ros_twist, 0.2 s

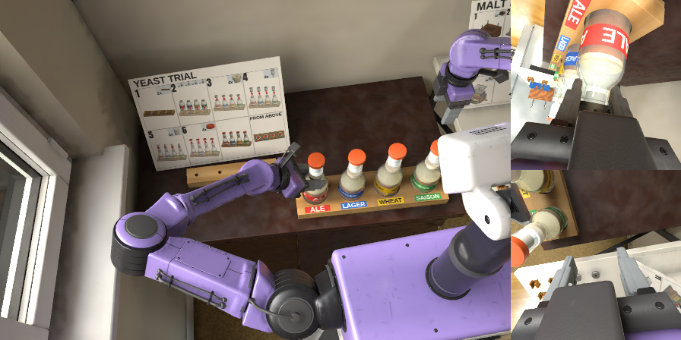R 497 -223 229, 1 0 -100, 100 -8 1, 60. L 421 121 136, 19 -73 -65, 96 27 -3, 39. Base. Camera -94 246 1193, 47 2 -88, -16 -98 -11

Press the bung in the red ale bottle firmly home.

right_twist: {linear: {x: 0.000, y: 0.000, z: 0.000}, angular: {x: 0.00, y: 0.00, z: 0.00}}
right_gripper: {position: 0.060}
left_twist: {linear: {x: 0.000, y: 0.000, z: 0.000}, angular: {x: 0.00, y: 0.00, z: 0.00}}
left_gripper: {position: 0.001}
cmd_vel: {linear: {x: 0.000, y: 0.000}, angular: {z: 0.00}}
